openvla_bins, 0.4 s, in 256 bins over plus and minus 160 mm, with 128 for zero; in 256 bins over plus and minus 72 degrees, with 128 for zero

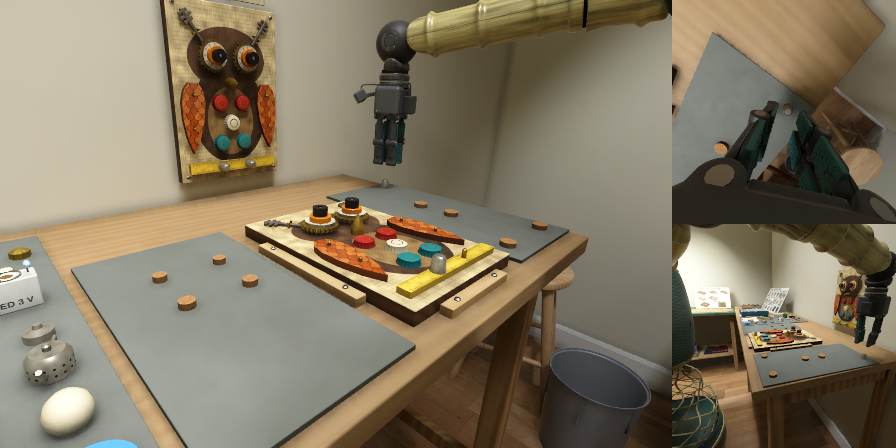R 118 -154 870, -4 94 33, 47 -28 84, 27. Camera 1008, 3 -94 -34

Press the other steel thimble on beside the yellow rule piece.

127 134 134 128 128 128 62
